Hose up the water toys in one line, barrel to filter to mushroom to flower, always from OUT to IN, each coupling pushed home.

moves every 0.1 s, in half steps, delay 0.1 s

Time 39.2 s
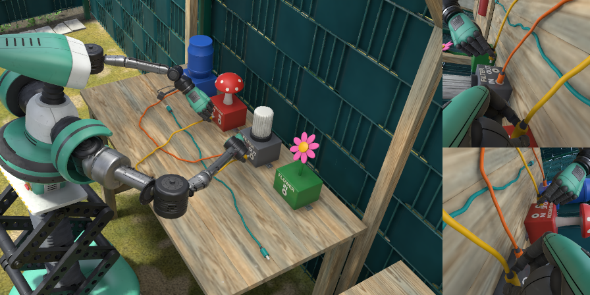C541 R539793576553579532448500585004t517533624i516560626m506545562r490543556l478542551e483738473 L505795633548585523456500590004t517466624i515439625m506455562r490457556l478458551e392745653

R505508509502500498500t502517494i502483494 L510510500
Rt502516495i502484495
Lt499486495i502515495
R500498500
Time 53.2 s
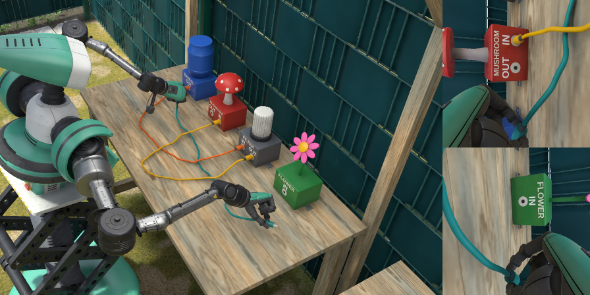C541 R556786498555576466549504587002t512536623i521560626m507545563r490543556l478542551e451742444 L474789655502576565400497507005t515467624i516440625m507455562r490458556l478458551e376723661

R506488538501462506500t510528487i504471486 L520486485494534501500t502485495i502515495r500499500
R506490540503462506500i505472487 L520490485494534503500t502482494i502518494
R504492542503462504500 L518492487496536503500t503479492i504521491
R506494540503462504500 L518492487496536501500t503476491i504524490
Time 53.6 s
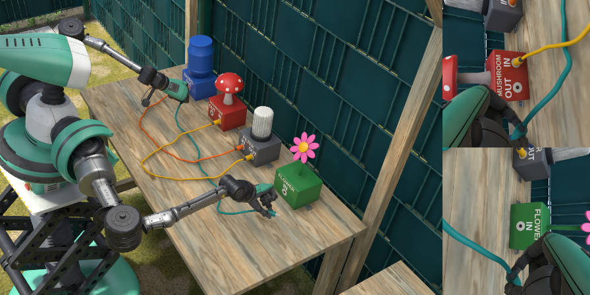C541 R558784507559579482525504597003t516534624i516560625m507545563r490543556l478542551e454741446 L479786651516579560405496531005t515467624i516440626m507455562r490457556l478458551e373722662

R506496540503462506500 L518496487494534501500t504473489i505526488
R506494540503462506500 L520496487494534501500t504476490i502525488e502492498
R506496540501462506500 L522498487494536501500t504484495i499517493e507490495
R506498540501462504500 L526498486494536501500t505486496i502514495
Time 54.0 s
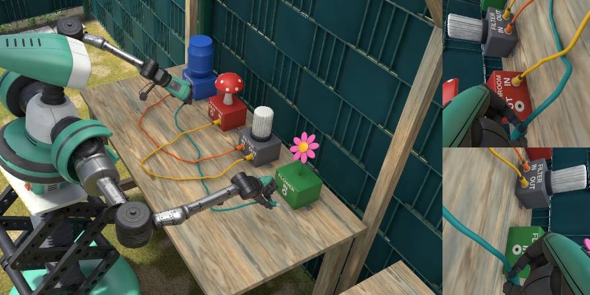C541 R559783517558581501494503600003t518535624i516560625m507545563r490543556l478542551e462741451 L484786648532581549418497557004t514467624i516441625m507455562r490457556l478458551e372721662

R508496541503462504500t503529487 L528494486496534501500t505482494i503517494
R508500541503464506500 L530498485496534501500t504478492i503520492
R508498543503464506500 L532498485496534501500t504475490i504523490
R508498541501466504500 L530500485496532503500t504473489i505526488
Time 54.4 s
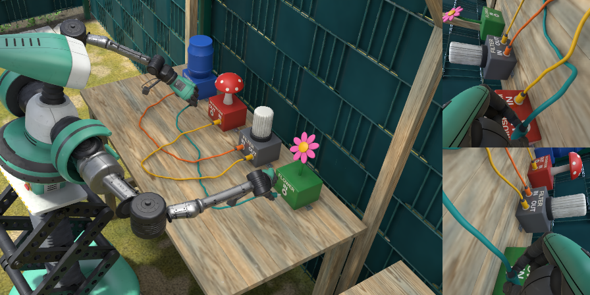C541 R560783525554583516471501596003t518535624i516560625m507545563r490543556l478542551e469739457 L490785645541582540432499573004t515467624i516441625m507455562r490457556l478458551e375723661

R507498535501470504500 L528500486496528501500t505470487i506528486
R504498528500476502500 L523498489496522501500
R503500520500482502500 L515498492498516500500
R501498510t501522491i504478491 L507498495500510500500
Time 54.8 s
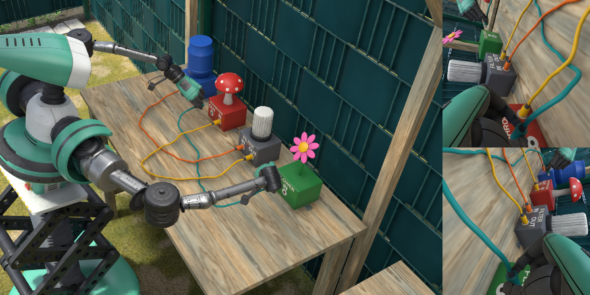C541 R561783532548584527452500587003t518535624i516560625m507545563r490543556l478542551e477738465 L496785642546584529446500584004t514467624i516441625m507455562r490457556l478458551e380731661

R501498504t499513495i502486495m500501499r500501499l500500499
R498498500500500500500t500512496i502487496 Lt505478491i504521491
Lt504486495i502513495
Rt501514496l501500500 Lt504487496i502512496
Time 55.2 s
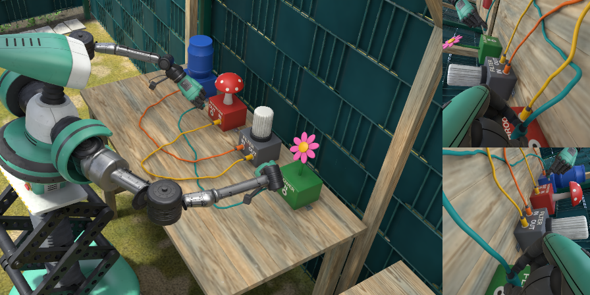C541 R562783533547584528449500586005t516533624i516561625m507545562r490543555l478542550e478737467 L497785642547583528449500586004t515467624i517441625m507455562r490457556l478458551e381733660

hold
hold
hold
hold
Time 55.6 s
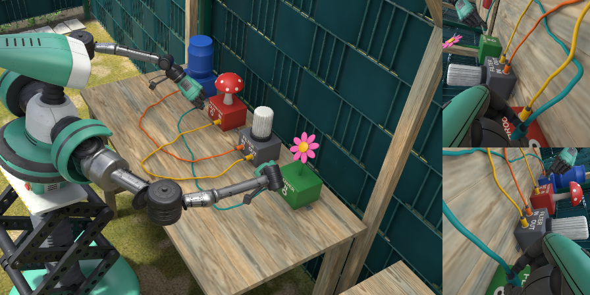C541 R562783533547584528449500586005t515533624i515561625m507546562r490544555l478542550e478737467 L497785642547583528449500586005t516468624i516440625m507455562r490457556l478458551e381733660

hold
hold
hold
R505518495503500495500 L497518509
R511538490505502493500 L496536517
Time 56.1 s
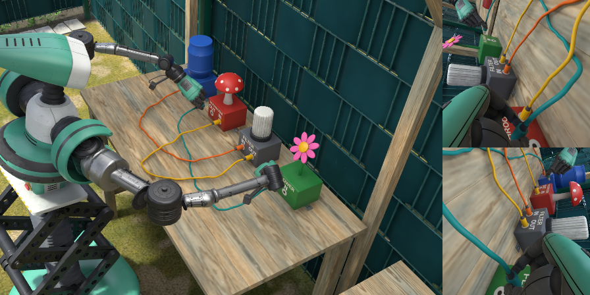C541 R562783533547583528449500586005t515533624i515561625m507546562r490544555l478542550e478737467 L497785642547583528449500586005t516468624i516440625m507455562r490457556l478458551e381733660

R514550488505504491500t503516495i503486495m500500501 L499550522498500502500e502524500
R517548491505504491500t503514496i502487496 L505548521
R516540500503502493500 L510540515
R511526508 L515526508
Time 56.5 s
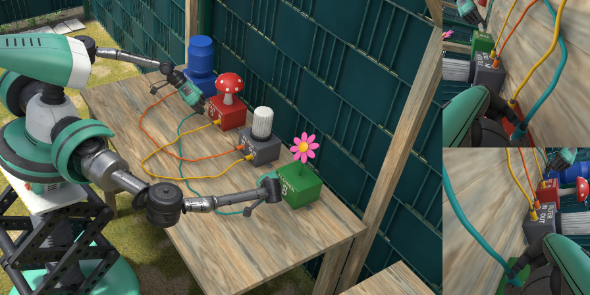C541 R566794532553579530451500587005t516533624i516561625m507545563r490544555l478542550e479740467 L497796646547584527449500586005t517467624i516440625m507455562r490457556l478458551e382739660

R505510509 L510512502
hold
Lt500487496i502513495
hold
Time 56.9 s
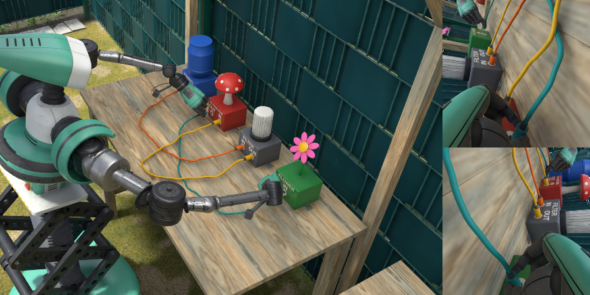C541 R567795533553579530451500587005t516534624i515561626m507545563r490544555l478542550e480740469 L499798647547584527449500586005t517467624i516440625m507455562r490457556l478458551e384741659

R500500500
hold
R499500504 L503498495
R496498511 L509496491
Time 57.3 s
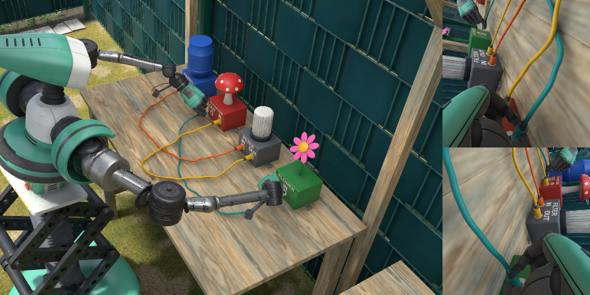C541 R567795533553579530451500587005t516534624i515561626m507545563r490544555l478542550e480740469 L499798647547584528449500586005t516467624i516440625m507455562r490457556l478458551e384741659

R496500515502500500500 L513496490500498500500
R500500512 L513498494
R503502510 L510502499
R503502508 L508504499
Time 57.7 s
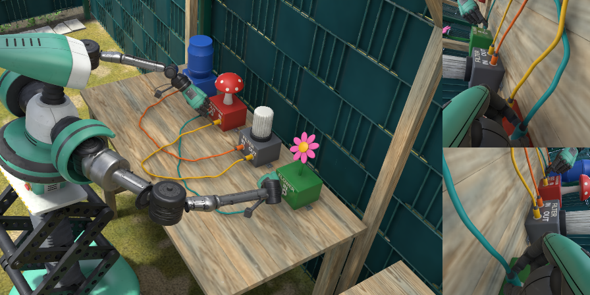C541 R567795536553579531451499587005t516534624i515561626m507545563r490544555l478542550e480740470 L501797645546584528448500585005t516467624i516440625m507455562r490457556l478458551e387741657

R503502506 L506502499
R505500505 L506502501
R505500505 L506502501
R505500505 L506502501
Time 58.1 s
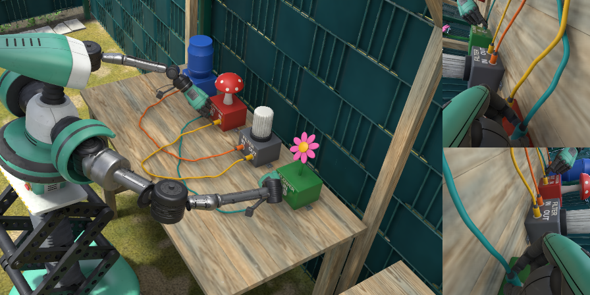C541 R568796537553579531451499587005t516534624i515561626m507545563r490544555l478542550e481740471 L503798645546584528448500585005t516467624i516440625m507455562r490457556l478458551e388742656

R505500503t501514495i502487495 L507500503
R508500499 L505498509t499485495i502515495
R510500499t500515495i502485495 L503500510t499482494i503517494
Rt501518494i503482494 Lt499479492i503520492
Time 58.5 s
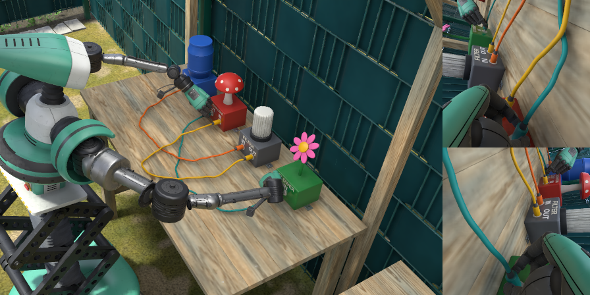C541 R568796537553579531451499587004t516534624i515561625m507546563r490544555l478542550e482740472 L503798646546584528448500586005t517467624i516440625m507455562r490457556l478458551e389742656

Rt502521492i504479492 Lt500476491i504524490
Rt502523491i504476490 L503500508t500474489i505526488
Rt502526489i504474488 Lt501472488i506529486
R502500502t503529487i502471486
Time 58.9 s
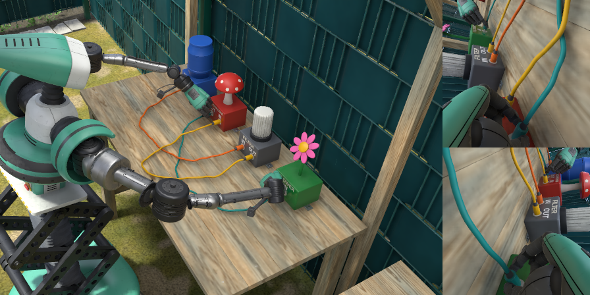C541 R569796537554579530451499587003t516534624i523559626m507546563r490544555l478542550e482741473 L503798646546584528448500586004t517466624i517440625m507455562r490457556l478458551e389742656

L503500506502500498500
Rt505529487i501472486 Lt500472488
Ri505473487
hold
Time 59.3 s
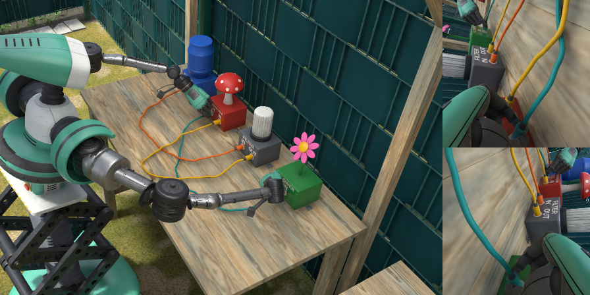C541 R568796537553579531451499587004t515534624i516560625m507546563r490544555l478542550e482741473 L503798646547584528449500586003t517466624i516440625m507455562r490457556l478458551e388743656

R507500505493502495500t507534483i506468483e502490502 L505502507507500505500t501468484i507533482
R510502511480502487500t507535482 L508504511520500513500t501466484i507534482
R512502512469500480500 L512504512531498518500i507535481e538458472
R512504510464500479500i507467482 L512504512535498519500t502467484e544456467
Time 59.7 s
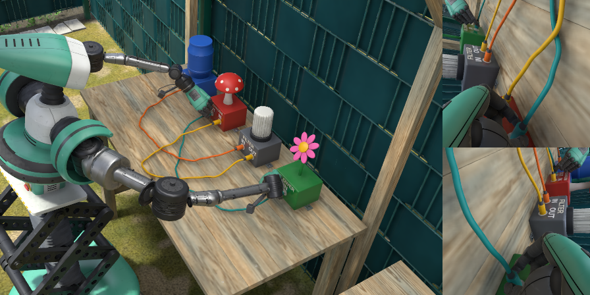C541 R569797538559578521452514586003t516535624i516560625m507546563r490544555l478542550e482738473 L504799647541583537449486585003t516466624i516440625m507455562r490457556l478458551e393738653

R513500508 L512502514
R521500505507502503500t504534483 L511502523495498497500
R525500504526502514500 L512502528475498483500
R527500502535502519500 L511504531466500479500
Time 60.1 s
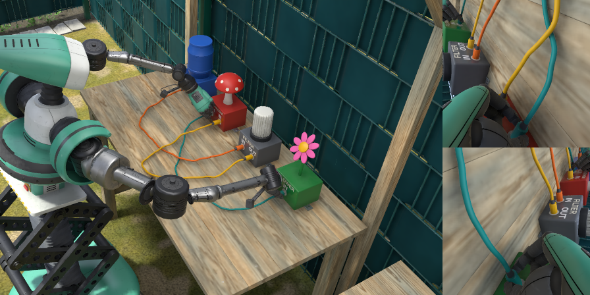C541 R570796538558579520451514586003t517535624i516560625m507546563r490544555l478542550e483739474 L504799647541583538449486585003t516465623i517440625m507455562r490457556l478458551e394739652

R527498502537502519500 L511504531466500479500t503467484
R527500502537502519500 L511506531466498479500
R525502502537504519500e516534536 L511506531464496477500
R522504501535504519500e514544542 L508508529464496477500
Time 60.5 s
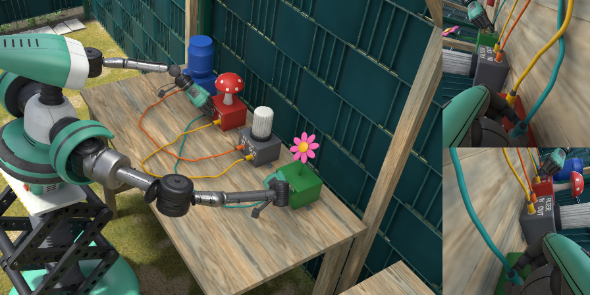C541 R571796538546579541451485586003t517536624i516561625m507546563r490544555l478542550e486743480 L505798648553583516450515585002t517465623i517440625m507455562r490457556l478458551e388750655

Re511534531 L508508529
R519502505495504495500 L512508525507496503500
R517502508484504488500 L514506524520496511500
R519502507489504492500
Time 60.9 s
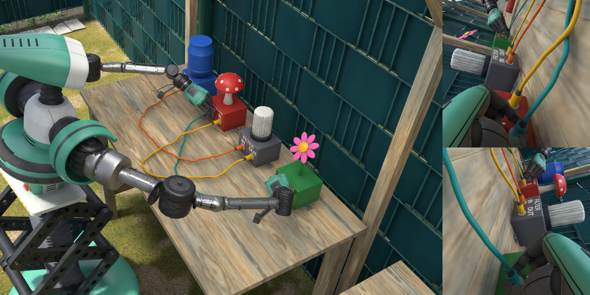C541 R571796538546578543451482585003t518536623i516561625m507546563r490544555l478542550e486746481 L505798648555582514451518585002t517463623i517438626m507455562r490457556l478458551e388751655

hold
hold
hold
R509502503t500518493i503481493 L506504513t501483494i502520493
R502500500t499500500i500499500 L502500502t500499500i500501500e491484509
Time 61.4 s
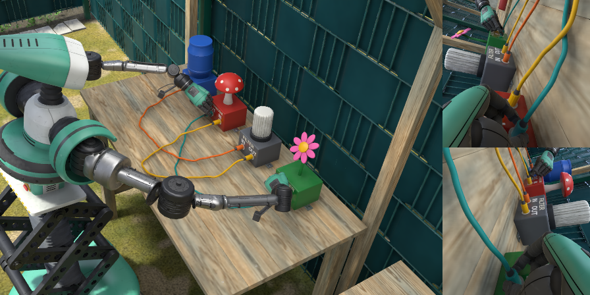C541 R571796538546578541451484586003t519536623i516561625m507546563r490544555l478542550e486746480 L505798648554583515450517585002t518464623i517438626m507455562r490457556l478458551e388751655

R500500500t500499500i500501500 L500500500t500501500i500499500
R500498500t500499500i499501500e495506491 L500498502t500501500i500498500
R498492500495500497500t501499500i500502500 L498492500505500503500t500501499i500499499
R495484497493500495500t500499500i500503500 L495484497509500505500t500502500i500498500
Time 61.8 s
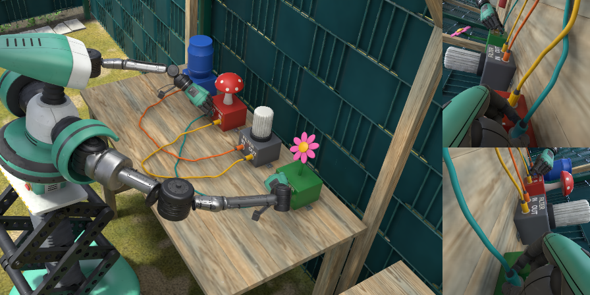C541 R572796539547578541452484586007t519533624i516563626m507546563r490544555l478542550e485746477 L505798649554583517449516585006t518466623i517435626m507455562r490457556l478458551e387748656

R489468496489500494500t498490500i500509500m500498503r500498504l501498502 L491470491511500506500t499509500i499493499m500501504r500502504l500502503
R483462492485500492500t497488500m500498507r500499503l501498505 L486460490513500508500t498513501i499492500m500501506
R481458493484500490500t497491500m499498507r500499505l500499504 L482460489516500510500t498510501r500502507l501502506
R483464492489500492500t498496500m499500506r500499503l500499505 L484466488513500508500i499498500m500500506l500500504
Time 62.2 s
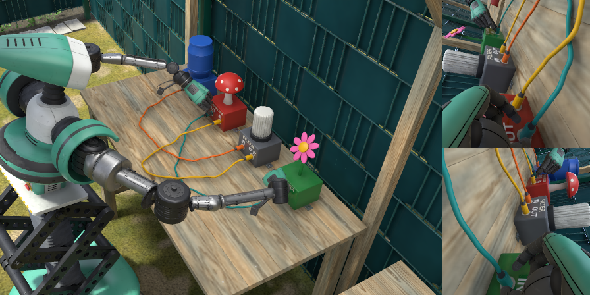C541 R570791537551579535452493587017t517525624i516571626m507544566r490542558l479540552e482743473 L504793647550583523449507586015t517473624i516430626m507456566r490459559l478460553e386742657

R489478494493500497500m499500505r500497504 L491478493m500500506l500500502
Rr500498504l501499504 L496492499r500500502l500500502
Rr500499505 Lt499500500m500500503r500500502
Rr500500502 Lr500500502
